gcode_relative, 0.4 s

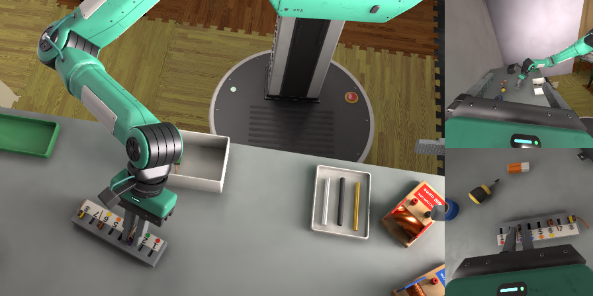R 617 -362 36, 52 -22 -82, -40 -92 0, 13. L 581 80 323, -3 -100 -7, -93 5 -36, 110. Camera 839 -181 903, -43 -3 -90, -8 100 0

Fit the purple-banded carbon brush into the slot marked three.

T1 G91 G1 X0.4 Y-0.4 Z6.3 A0.0 B0.0 C0.0 S18.9
